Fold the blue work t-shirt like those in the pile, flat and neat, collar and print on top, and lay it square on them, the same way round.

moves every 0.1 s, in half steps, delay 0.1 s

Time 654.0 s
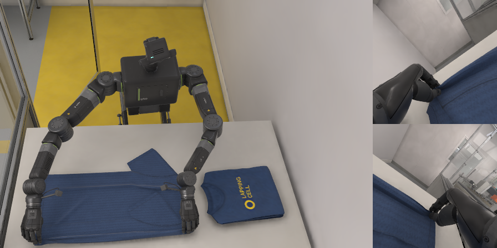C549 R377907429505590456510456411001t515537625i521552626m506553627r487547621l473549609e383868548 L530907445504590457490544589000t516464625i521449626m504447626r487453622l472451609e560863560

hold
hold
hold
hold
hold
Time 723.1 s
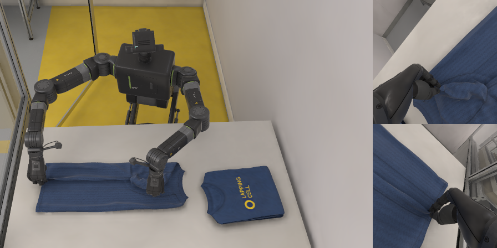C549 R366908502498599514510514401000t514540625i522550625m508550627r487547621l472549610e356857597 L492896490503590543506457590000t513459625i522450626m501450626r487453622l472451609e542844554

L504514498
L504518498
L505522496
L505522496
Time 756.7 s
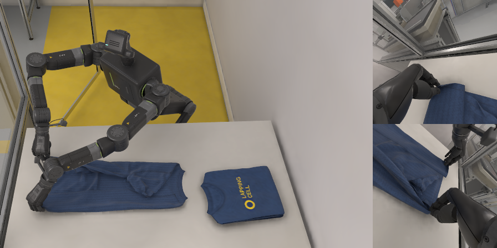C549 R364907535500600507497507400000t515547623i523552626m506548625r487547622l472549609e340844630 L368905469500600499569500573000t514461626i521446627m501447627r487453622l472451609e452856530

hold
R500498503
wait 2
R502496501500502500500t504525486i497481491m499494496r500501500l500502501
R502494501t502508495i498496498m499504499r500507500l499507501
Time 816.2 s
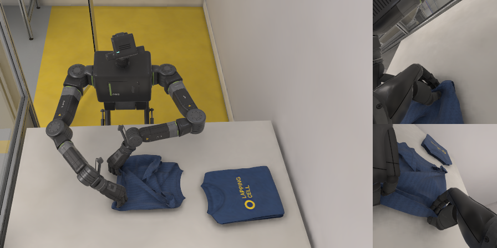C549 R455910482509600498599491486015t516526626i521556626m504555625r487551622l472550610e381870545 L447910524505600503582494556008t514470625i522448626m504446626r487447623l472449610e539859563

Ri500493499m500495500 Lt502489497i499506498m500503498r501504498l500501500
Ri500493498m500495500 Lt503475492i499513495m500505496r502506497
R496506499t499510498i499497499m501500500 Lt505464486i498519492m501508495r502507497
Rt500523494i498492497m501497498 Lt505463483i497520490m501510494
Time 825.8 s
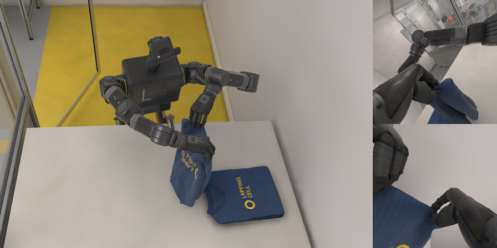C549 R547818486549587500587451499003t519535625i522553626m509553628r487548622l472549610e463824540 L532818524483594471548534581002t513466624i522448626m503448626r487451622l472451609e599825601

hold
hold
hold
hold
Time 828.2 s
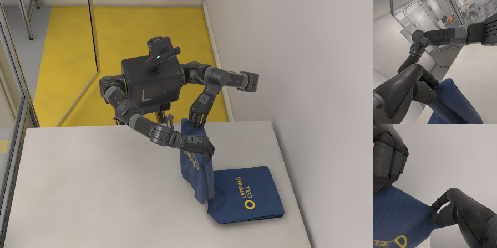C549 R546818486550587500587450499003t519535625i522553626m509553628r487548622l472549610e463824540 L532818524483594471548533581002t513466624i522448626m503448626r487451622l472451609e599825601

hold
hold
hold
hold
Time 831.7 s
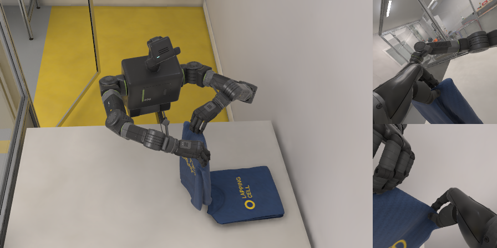C549 R543819479558581494581442492003t518535625i522553626m509553628r487548622l472549610e453834533 L532819518465590475570543557002t514466624i522448626m503449626r488451621l473451609e597836593

R488500486500506490500 L501500486495526506500
R489500487500506490500 L502500487495526506500
R488500489499508492500 L502500487495526504500
R488500489497506493500 L501498488495524504500
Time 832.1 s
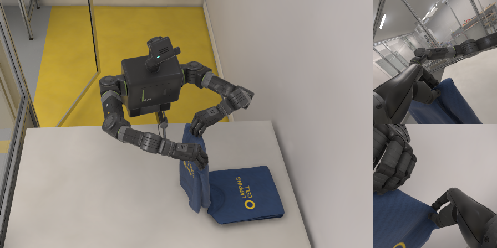C549 R541819476563577491577437489003t518535625i522553627m509553628r487548622l472549610e449837531 L533819515457588479577548542002t515466624i522448626m503449626r488452621l473451609e592839587

R490498490499504494500 L500498490496520505500
R491498491499504494500 L500500490496518505500
R495500494499504494500 L500500493498516503500
R494500495499504494500 L499498494499514502500
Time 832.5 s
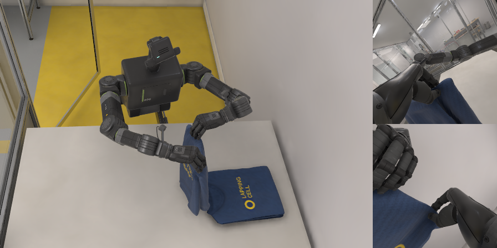C549 R540820473565575488574434486003t518535625i522553627m509553628r487548622l472549610e447840530 L533819512451586484581551528002t515465624i522448626m503449626r488452621l473451609e587839582

R494498498 L500498497499510502500
R494496501500502497500 L498498499499506502500
hold
R499498502
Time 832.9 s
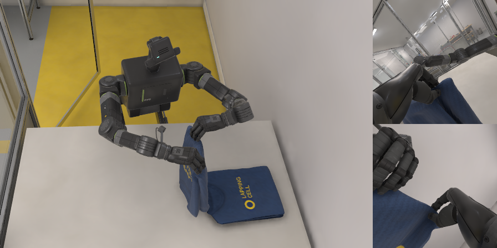C549 R539820472567573486572432485003t518535625i522553627m509553628r487548622l472549610e446841529 L533820511449585487582553521002t515465624i522448626m503449626r488452621l473451609e583838580

hold
hold
hold
hold
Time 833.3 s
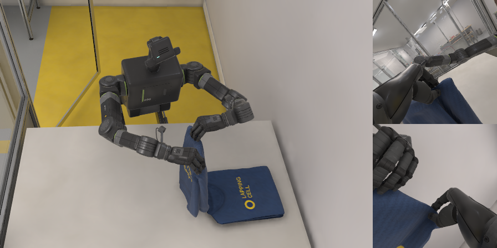C549 R539820471567573486571432485003t518535625i522553627m509553628r487548622l472549610e446842529 L533820511449585487582553521002t515465624i522448626m503449626r488452621l473451609e583838580

hold
R496498505
L498498503
hold
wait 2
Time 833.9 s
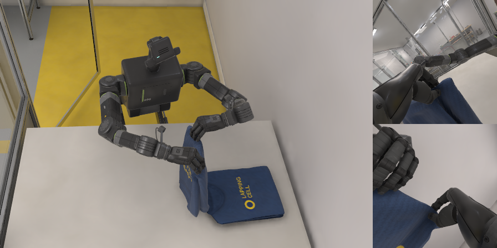C549 R539820472567573486571432485003t518535625i522553627m509553628r487548622l472549610e445842529 L533820511449585487582553521002t515465624i522448626m503449626r488452621l473451609e583838580

hold
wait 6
R500498503 L500498503498502499500
R505502504 L503502502500502497500
R509504504 L508504503501500496500
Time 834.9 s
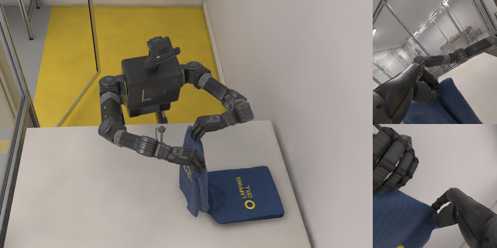C549 R539820471567573486571432485003t518535625i522553627m509553628r487548622l472549610e446842529 L533820511449585487582553521002t515465624i522448626m503449626r488452621l473451609e583838580

R512508504499502502500 L512508504501500496500
R518510503500502503500 L518510503502500494500e503494507
R522514504 L520514502500500493500
R525516503 L523514502501500491500
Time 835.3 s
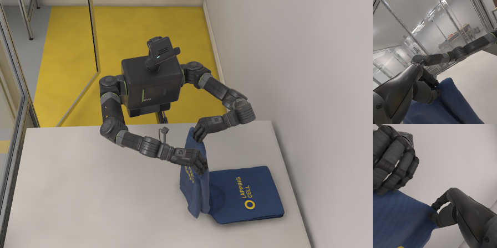C549 R542822471566574486572433484003t518535625i522553627m509553628r487548622l472549610e447842529 L536822511452587488584549521002t515465624i522448626m503449626r488452621l473451609e584838580

R526518502499502502500 L526518502501500491500
R528518503500502503500 L526520502501500491500
R528518503500502503500 L525520503501500491500
R528518503 L525520503503500490500
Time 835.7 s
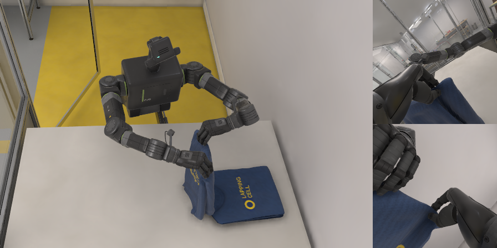C549 R548826471565575486573434483003t518535625i522553627m509553628r487548622l472549610e452843530 L542826511457590489587544522002t515465624i522448626m503449626r488452621l473451609e584837581

R528518503499502502500 L523518502503500490500
R525518503500502503500 L523516502503500490500
R522516504 L520514502501500491500
R518512503500502500500 L518512503500500493500
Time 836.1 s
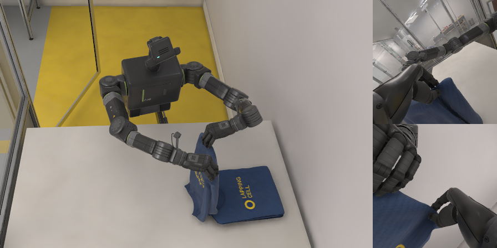C549 R554831471563576485574435482003t518535625i522553627m509553628r487548622l472549610e457843532 L547831511463592491590538522002t515466624i522448626m503449626r488452621l473451609e585837581

R515510503500502500500 L513510502502500494500
R508506503 L509508501501500496500
R505502504 L503504502
R500500503 L500500503500500497500
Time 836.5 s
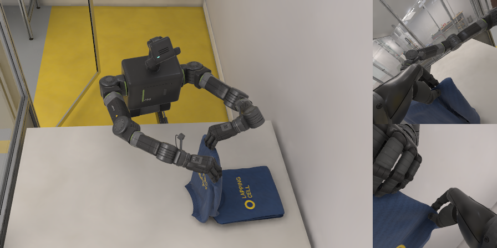C549 R557833471563576485574436482003t518535625i522553627m509553628r487548622l472549610e460843533 L551833510466594491591535523002t515466624i522448626m503449626r488452621l473451609e585837581

hold
hold
Lm501511495
hold
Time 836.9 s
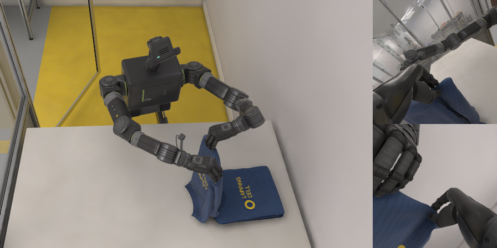C549 R557833471563576485574435482003t518535625i522553627m509553628r487548622l472549610e461843533 L551833510467594491591534523002t515466624i522448626m503449626r488452621l473451609e585836582

L498498503t504464483
Li497523489
hold
R495498504 Lt504463483m503511494
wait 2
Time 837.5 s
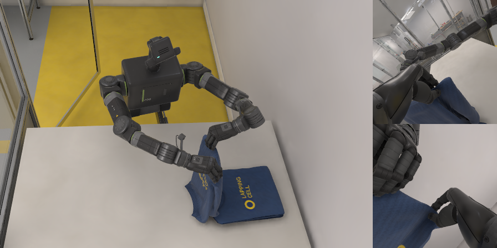C549 R557833471563576485574435482003t518535625i522553627m509553628r487548622l472549610e461843533 L551833511467594491591534523001t515466624i521448626m501450626r488453621l473451609e585836582

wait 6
R496496505 L498498503502500501500
R496496505499502502500 L498496503503498502500
R498496503496502502500 L498496503505496504500
R498496503496502502500 L499496502509494504500
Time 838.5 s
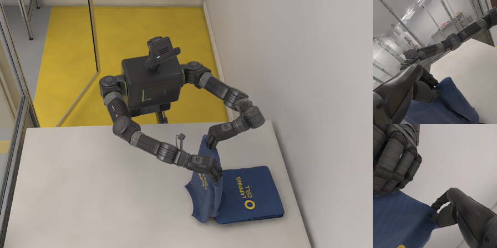C549 R557833471562577484574436482003t518535625i522553627m509553628r487548622l472549610e460843533 L551833511466594492591535523001t515465625i521447626m501450626r488453621l473451609e585836581

R498496506496502502500 L499498502511494505500
R498496506494504501500 L499496502513492507500
R499496504493504503500 L499496502514490508500
R499496504493504503500 L500496503516490509500
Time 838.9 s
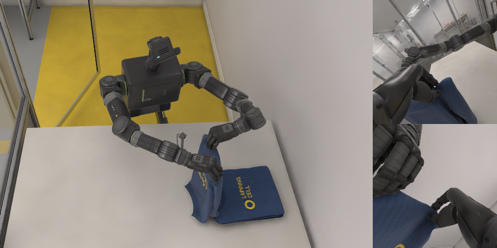C549 R557833471561577481575436482003t518535625i522553627m509553628r487548622l472549610e459843533 L551833511463593497588536530001t515465625i521447626m501450626r488453621l473451609e584836581

R499494504493504503500 L500498503517490510500
R498494506493504503500e493494500 L500498503517490510500
R499494504493504503500 L500496503516490509500
R498494503493506503500 L500496503516490509500
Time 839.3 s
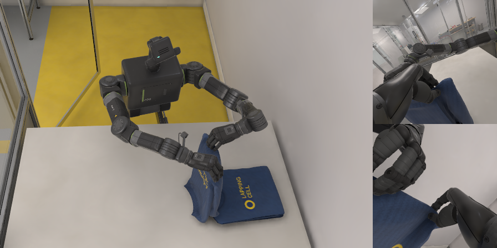C549 R558833471558577476576437483003t518535625i522553627m509553628r487548622l472549610e458843532 L552833511457590505584538540001t515465625i521447626m501450626r488453621l473451609e584837581

R499496504493504503500 L500498503516490509500
R498496503493504503500 L499498502514490508500
R499496504493504503500 L498496503511492508500
L499496504508494506500
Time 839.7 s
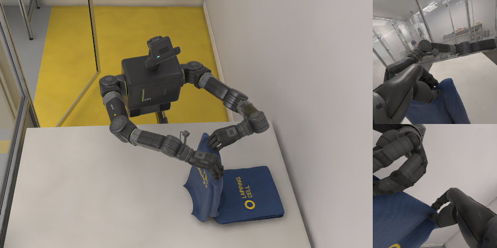C549 R558832471556577471577438484003t518535625i522553627m509553628r487548622l472549610e457842532 L552832511451586511578538550001t514465625i521447626m501450626r488453621l473451609e585838581

R496496505497502500500 L499496504506496505500
R496496502497502500500 L498498503506496502500
hold
hold
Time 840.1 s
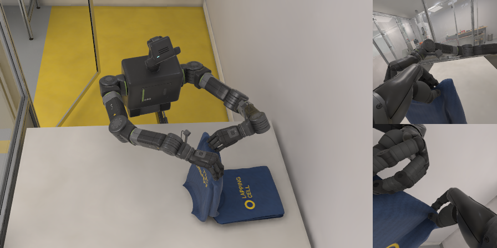C549 R558832471555577468577439484003t518535625i522553627m509553628r487548622l472549610e456842532 L552832511448584514575538554001t514465625i521447626m501450626r488453621l473451609e585839581

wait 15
L496496505
R495494504 L496492505
R495488504 L495488504
R493482503 L492484501500502500500
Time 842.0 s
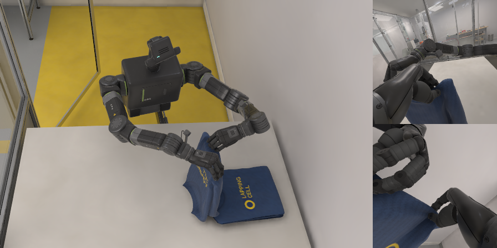C549 R558832471554577467577439484003t518535625i522553627m509553628r487548622l472549610e456842532 L552832511448584514575537555001t514465625i521447626m501450626r488453621l473451609e585839581

R490478503 L489478502
R486474502 L486474502500502500500
R482472502497502500500 L484472501500504500500
R479474502 L480476500
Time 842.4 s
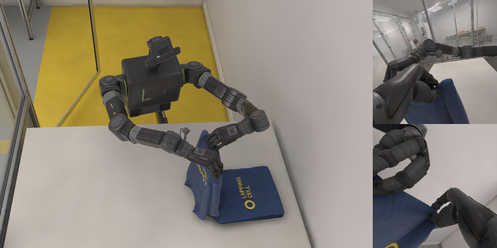C549 R557828471554577467577439484003t518535625i522553627m509553628r487548622l472549610e456839532 L550828511448584515576538553001t514465625i521447626m501450626r488453621l473451609e582835580

R477478501497500500500 L477480501501502498500
R474482501 L474484501501502498500
R473486500496498499500 L470486501500504497500
R468488499 L467488501500502497500
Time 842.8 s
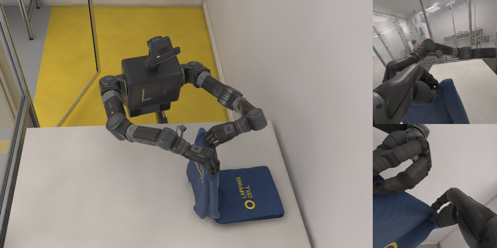C549 R552824471554577466578439484003t518535625i522553627m509553628r487548622l472549610e454838532 L547824510449584517577537552001t514465625i521447626m501450626r488453621l473451609e577830578

R468492499 L466490500501502496500
R470492501 L470492501
R474494501497500500500 L473494500500502497500
R480496500 L479496502
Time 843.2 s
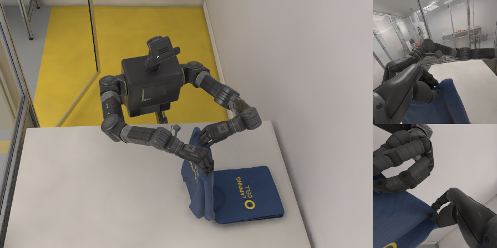C549 R547823470554576465578438486003t518535625i522553627m509553628r487548622l472549610e449839530 L541822509451585517579535550001t514465625i521447626m501450626r488453621l473451609e572828577

R486498502 L485498504
R493498503500498500500
hold
hold
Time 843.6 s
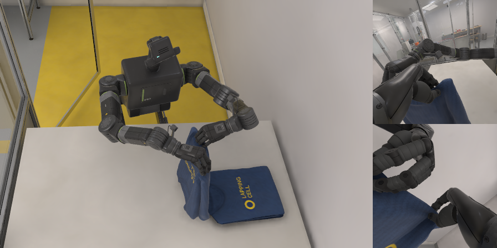C549 R544823470554576464578439487003t518535625i522553627m509553628r487548622l472549610e446839530 L538822509452586517579535550001t514465625i521447626m501450626r488453621l473451609e572828576

L498498503
hold
L496498505501500498500
hold
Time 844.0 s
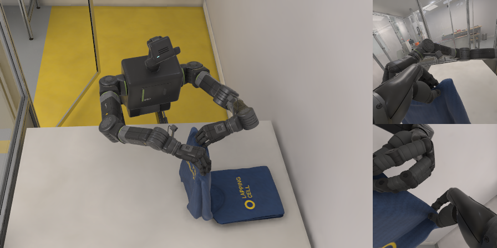C549 R544823470554576465578439487003t518535625i522553627m509553628r487548622l472549610e446839530 L538822509451586517579535550001t514465625i521447626m501450626r488453621l473451609e571828576

hold
hold
hold
L497498508
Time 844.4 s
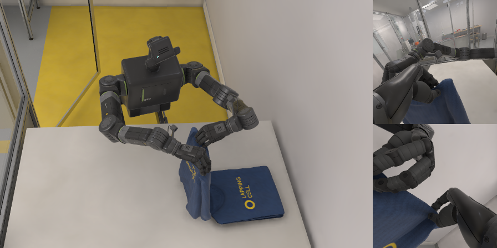C549 R544823470554576465578439487003t518535625i522553627m509553628r487548622l472549610e446839530 L538822509452586518580534550001t514465625i521447626m501450626r488453621l473451609e571828576

R500496503
hold
hold
hold
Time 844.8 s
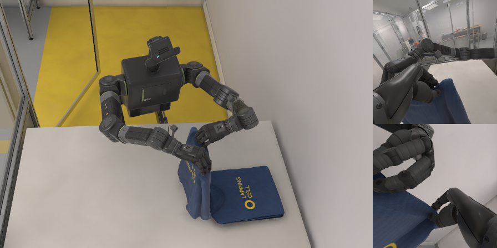C549 R545823470554576465578439487003t518535625i522553627m509553628r487548622l472549610e447839530 L538822509452586518580534550001t514465625i521447626m501450626r488453621l473451609e572828576

hold
hold
hold
hold
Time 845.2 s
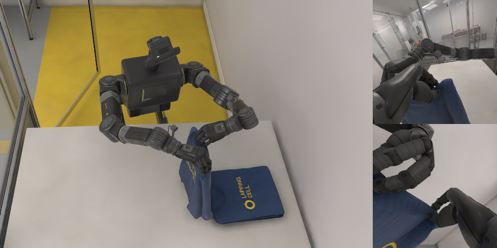C549 R545823470554576465578439487003t518535625i522553627m509553628r487548622l472549610e447839530 L538822509452586518580534550001t514465625i521447626m501450626r488453621l473451609e572828576

hold
hold
hold
hold
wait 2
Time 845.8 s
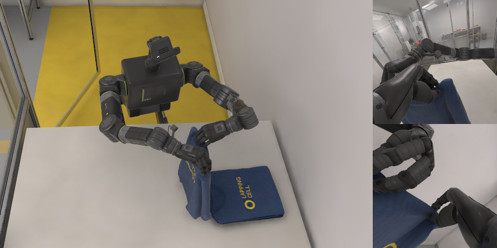C549 R545823470554576465578439487003t518535625i522553627m509553628r487548622l472549610e447839530 L538822509452586518580534550001t514465625i521447626m501450626r488453621l473451609e572828576

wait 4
R498498503 L498500503498500499500
R499500502501500498500 L498500503496502499500
R499502502 L496502505494502498500
R499502502503498500500 L498502506492504497500
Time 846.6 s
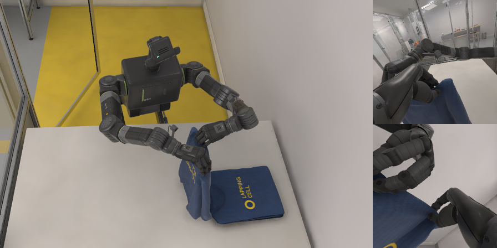C549 R545823470554576465578438487003t518535625i522553627m509553628r487548622l472549610e447839530 L538823509453586517580535549001t514465625i521447626m501450626r488453621l473451609e572828576

R500504503506498499500 L501504506489504495500
R502506501506498499500 L500506503487506493500e504498505
R503510502506496499500e509502501 L502510504484506491500
R504512501507496497500 L504512505483508490500
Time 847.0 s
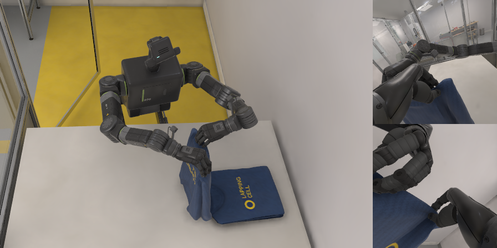C549 R545825470555577468578439486003t518535625i522553627m509553628r487548622l472549610e447840530 L539824509456589512583535543001t515465625i521447626m501450626r488453621l473451609e574829577

R506512502507496497500 L505514506484508491500
R509518501 L506518505486506492500
R513522502504498498500 L513524502490504493500
R519526501504500498500 L519526504495504494500
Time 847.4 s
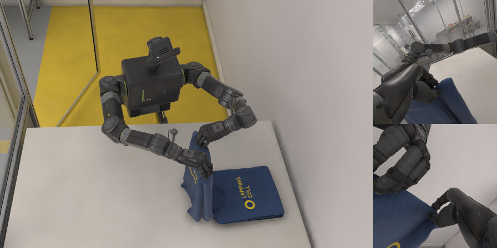C549 R547828470557578473577438485003t518535625i522553627m509553628r487548622l472549610e449841530 L540828509462593504587534535001t515465625i521447626m501450626r488453621l473451609e577831578

R524526505 L521528505496504495500
R525526506503500500500 L525526506498502496500
R527524507 L530526507501500496500
R530522507500502500500 L530522507
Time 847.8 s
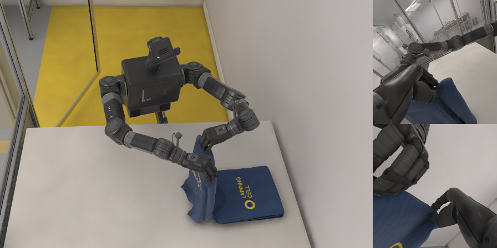C549 R552834470557578475577438484003t518535625i522553627m509553628r487548622l472549610e452844530 L546834509465594502589532533001t515465625i521447626m501450626r488453621l473451609e581835579

R534520507498504499500 L531520508504498498500
R534518507498504499500 L533518509504498498500
R533516509498504499500 L533516509
R529512508 L531512508502498497500
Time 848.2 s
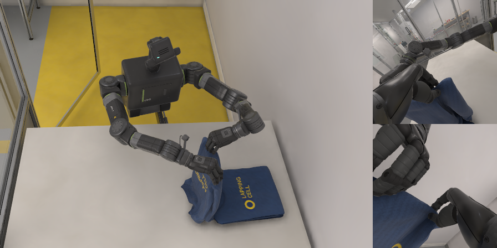C549 R559838471557578473577438482003t518535625i522553627m509553628r487548622l472549610e457846531 L552838510467594504589530535001t515465625i521448626m501450626r488453621l473451609e583837580

R526510509499502502500 L525510506
R521506508499502502500 L520506507
R517502507498502499500 L515504506503500500500
R509500504 L511502505
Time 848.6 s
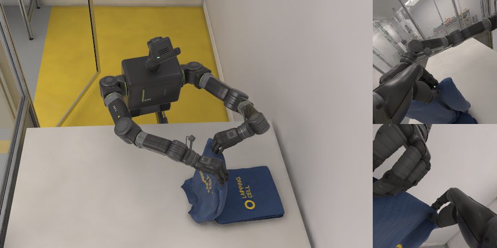C549 R565841472556578472577439482003t518535625i522553627m509553628r487548622l472549610e462846533 L558841511468595505589528536001t515465625i521448626m501450626r488453621l473451609e585837581

R503500502500502500500
hold
hold
hold
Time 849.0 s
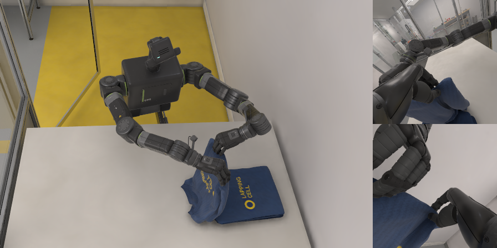C549 R566841472556578471576439481003t518535625i522553627m509553628r487548622l472549610e464845534 L559841511468594506589528536001t515465625i521448626m501450626r488453621l473451609e585837581

hold
R495498504
L496498502
R493498503
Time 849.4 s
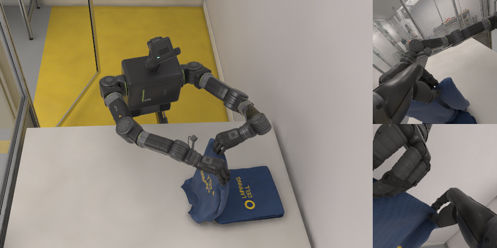C549 R566841472556578471577439481003t518535625i522553627m509553628r487548622l472549610e463845534 L560841511468594506589528536001t515465625i521448626m501450626r488453621l473451609e585837581

hold
L496496502
hold
hold
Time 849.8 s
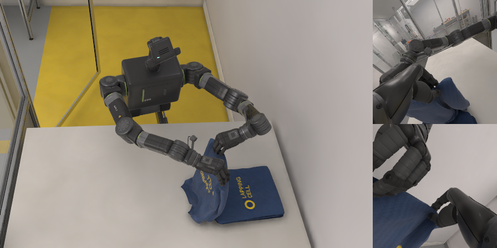C549 R566841472556578471576439481003t518535625i522553627m509553628r487548622l472549610e463846533 L559841511468594506589528536001t515465625i521448626m501450626r488453621l473451609e584837581

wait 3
R499498504 L499500504500498500500
R502500504 L504502505500496500500
R508502506 L508502506499494502500
R510504507498502499500 L511504505500490503500
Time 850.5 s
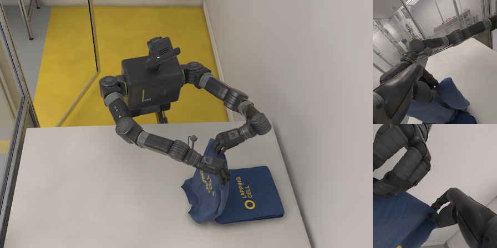C549 R566841472556578471577439481003t518535625i522553627m509553628r487548622l472549610e464846534 L560841511468594506588528537001t515465625i521448626m501450626r488453621l473451609e585838581

R514506508e513496507 L515506506502488504500
R517508507498502496500e511496505 L519508508502486504500
R519506508498502496500 L520508507499486504500
R520510510 L521510508499486504500
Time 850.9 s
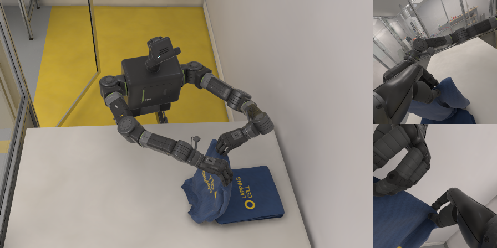C549 R570843472556577470576438481003t518535625i522553627m509553628r487548622l472549610e465845535 L563843512465594504585530544001t515465625i521448626m501450626r488453621l473451609e590841585

R520508510498502499500 L520508507502486504500
R520508507498504499500e521498512 L520508507502486504500
R519508508497504498500e516496509 L520508507502486504500
R517508507e519496511 L520508507499486504500
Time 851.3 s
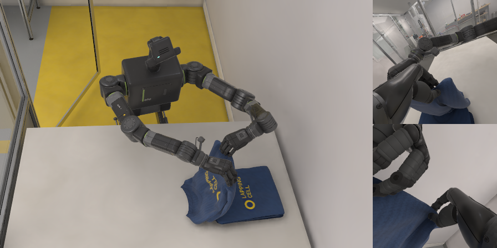C549 R575845474556576469575437480003t518535625i522553627m509553628r487548622l472549610e469845536 L568845513462593501579532552001t514465625i521447626m501450626r488453621l473451609e596845589

R514506508498502499500e519498511 L517508507500486503500
R513504507498502499500e519498511 L515506506500488503500
R508502506e516498509 L509502504500492503500
R502502504e513500507 L505502504e507500507
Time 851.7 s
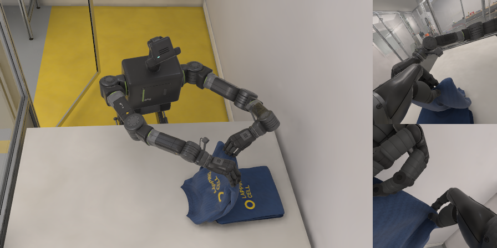C549 R579847474556576467574436479003t517535625i522553627m509553628r487548622l472549610e471844538 L572847513460592498573534559002t514465625i521447626m501450626r488453621l473451609e600848593

R499500504 L500500503500498500500
hold
hold
hold
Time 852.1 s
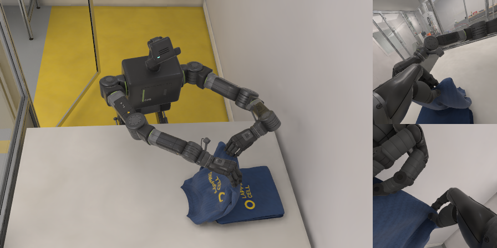C549 R580847474556576467574436479003t517535625i522553627m509553628r487548622l472549610e472844538 L573848514459591497572534560002t514465625i521447626m501450626r488452621l473451609e601848595

hold
R493498503 L496496502
R492498501 L492496501 B500501501
R486498499498502499500 L486496499 B501502502
R480496500 L482498497 B502503503
R472498497500502500500 L479498495500502500500 B502505505
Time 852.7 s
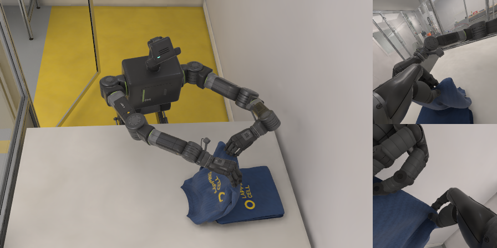C549 R580847474556575466574436480003t517535625i522553627m509553628r487548622l472549610e472844538 L573847514459591497572534561002t514465625i521447626m501450626r488452621l473451609e602848595

R467498494501504498500 L473498493 B502506506
R463496493 L467498494500502500500 B502507507
R456496493500504500500 L461498492500504500500 B503508508
R450498491500504500500 L457496491500504500500 B504509509
